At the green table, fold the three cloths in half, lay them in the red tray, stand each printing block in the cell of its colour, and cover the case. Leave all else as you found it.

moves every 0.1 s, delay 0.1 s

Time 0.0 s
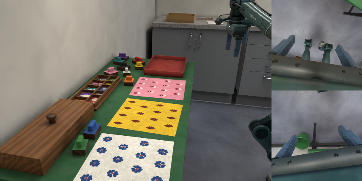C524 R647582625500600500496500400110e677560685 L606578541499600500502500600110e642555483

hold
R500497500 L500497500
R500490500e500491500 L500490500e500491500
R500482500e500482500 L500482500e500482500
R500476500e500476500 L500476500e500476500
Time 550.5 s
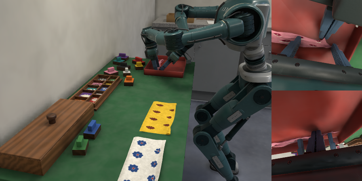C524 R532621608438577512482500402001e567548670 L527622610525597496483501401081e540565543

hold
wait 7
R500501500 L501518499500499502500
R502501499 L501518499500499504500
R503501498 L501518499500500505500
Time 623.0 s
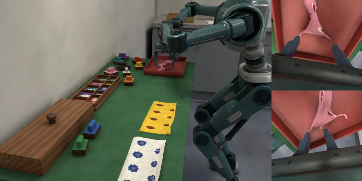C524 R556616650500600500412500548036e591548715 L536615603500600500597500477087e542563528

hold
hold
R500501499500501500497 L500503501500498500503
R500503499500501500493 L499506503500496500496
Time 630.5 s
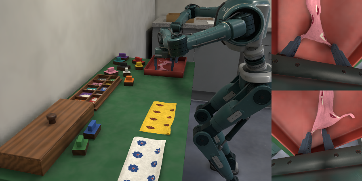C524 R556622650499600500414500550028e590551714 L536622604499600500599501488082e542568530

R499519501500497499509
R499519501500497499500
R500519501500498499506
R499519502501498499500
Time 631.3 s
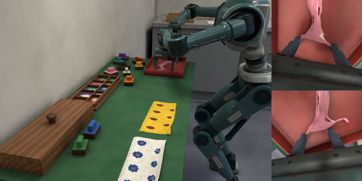C524 R553622651500600499410500545057e590551714 L536622604499600500599502488082e542568530

R499519502
hold
hold
hold
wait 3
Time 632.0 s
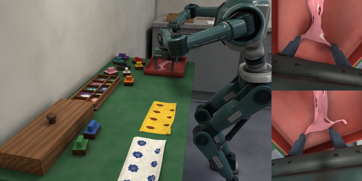C524 R552622651500600500410500544063e590551714 L536622604499600500599501488082e542568530

hold
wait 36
R500519502501499499507
R499519503501499499513
R498519504501499500500
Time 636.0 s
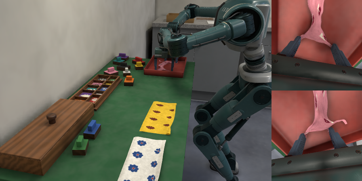C524 R552622651500600499410500543063e590551714 L536622605499600500599501488082e542568530

R499519503501499499511
R499519504501499499500
R500519503501499500507
R499519504501498500500
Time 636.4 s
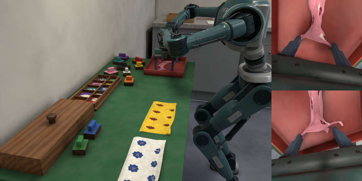C524 R550622652500600499409501542081e590551713 L536622605499600500599502488082e542568530

R496519505501498500508
R496519505
R495519506501499500507
R495519506
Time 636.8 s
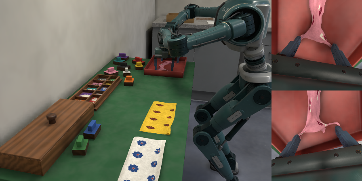C524 R550622652501600499409501540094e590551713 L536622605499600501599501488082e542568530

R496519505501499500500
R496519505
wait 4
R497515504
R498511502
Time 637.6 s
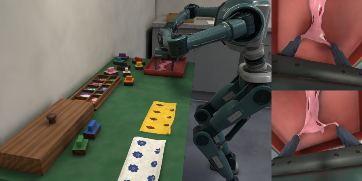C524 R549622652501600499408501540101e589551713 L536622605499600501599501488082e542568530

R499505502
R499500501501500501497
R499495501e499493499
R499491500500500501492
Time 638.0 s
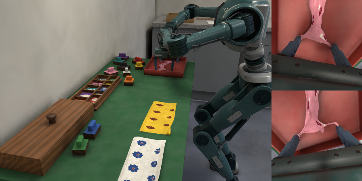C524 R549622653501600500408501540098e589551713 L536622605499600501599501488082e542568530

R500494499500501500500
R501499499500502500489
R502501498500503500500
R503501499500503500487
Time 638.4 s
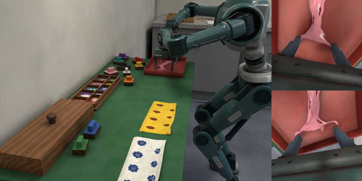C524 R550619652500600500409500542081e589549713 L536622605499600500599501488082e542568530

R505501498500503500500
R506502497500503499491
R506502497
R505501498500502500500
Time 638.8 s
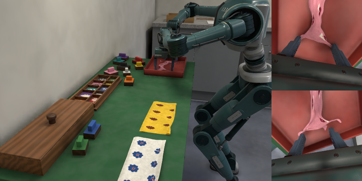C524 R552619651500600500411500546061e590549714 L536622605499600501599501488082e542568530

R503501499
hold
hold
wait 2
R498502500
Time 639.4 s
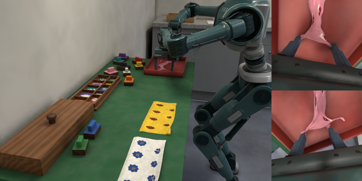C524 R553619651500600500412499547061e590549714 L536622605499600501599501488082e542568530

hold
R498502500
hold
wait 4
R499503499500501499503
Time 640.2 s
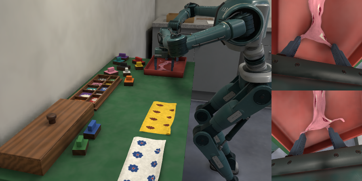C524 R553620651500600500412500547061e590549714 L536622605499600501599501488082e542568530

R500504498500502499496
R500505498500503500500
R500505498500503500500
R500504499500502500500
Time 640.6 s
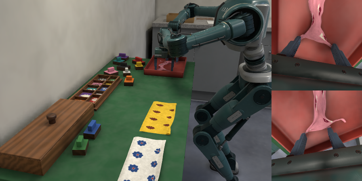C524 R553621650500600500413500549057e589550713 L536622605499600501599501488082e542568530

R499502500
hold
hold
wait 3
R499505500
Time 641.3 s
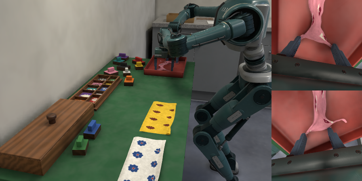C524 R553621650500600500414500551057e589550713 L536622605499600501599501488082e542568530

R499508500
R500510500
R500514500
R500518500
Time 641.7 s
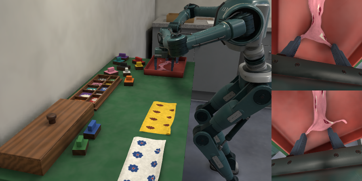C524 R553622650500600500414500551057e589551713 L536622605499600501599501488082e542567530

R500522500
R500526500
R500529500
R500530501
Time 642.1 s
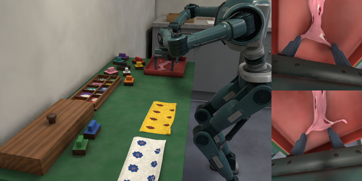C524 R553622650500600500414500551057e589551713 L536622605499600501599502488082e542568530

hold
R497502501500500499500 L497502501500500499500
hold
L498503500500500500500
hold
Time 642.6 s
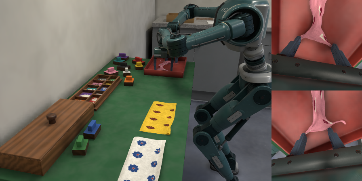C524 R552622650501600499414501551056e589551713 L535622605499600501599501488082e542568530

hold
hold
hold
R501505500 L501504500499500499500
R501508500 L501506500499500498500
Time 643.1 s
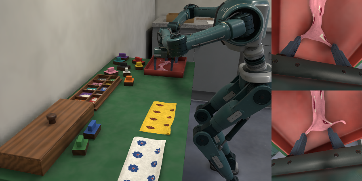C524 R552622650500600500414500551057e589551713 L535622605499600501599501488083e542567530

R502510500 L501507500
R502513500 L501509500
R502515500 L502510499
R503518500500500498500 L502511499
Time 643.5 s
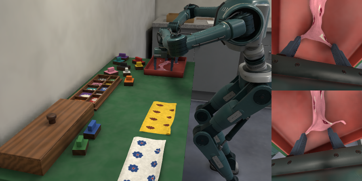C524 R552622650500600499414500551057e589551713 L535622605499600500599501488083e542567530

R503520500 L502513499
R503522500 L502514500
R503523500
hold
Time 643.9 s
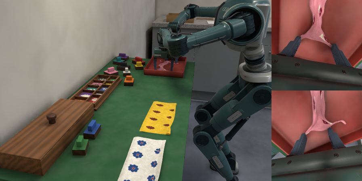C524 R552622650499600499414500551057e589551713 L535622605499600501599501488082e542568530

hold
hold
R502523500500499498505
R501523501500499498509 L502514500
R500523501500498498500
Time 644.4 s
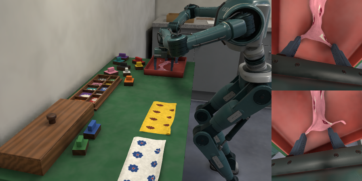C524 R552622650499600499414500550062e589552713 L535622605499600500599501488082e542568530

R501523501500498498506
R500523502
R501523502500499498506
R500523502
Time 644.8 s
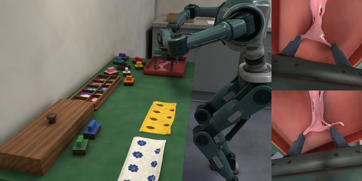C524 R551622650499600498413500549072e589552713 L535622605499600500599501488082e542568530

R500523503501499497506
R499523503
R499523503500499498506
R499523503500498498500
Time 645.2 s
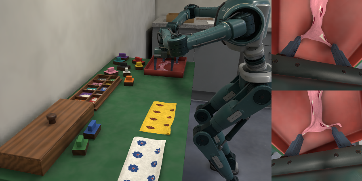C524 R550622650499600499412500548081e589552713 L535622605499600500599501489082e542568530

R500523503
R500523503
hold
hold
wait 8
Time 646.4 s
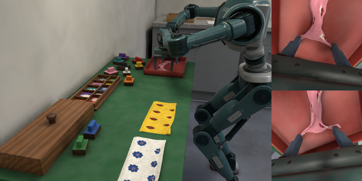C524 R550622650499600499411500547082e589552713 L535622605499600500599501489082e542568530

hold
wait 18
R501523503500499498505
R501523504501497498508
R502523504501497498500
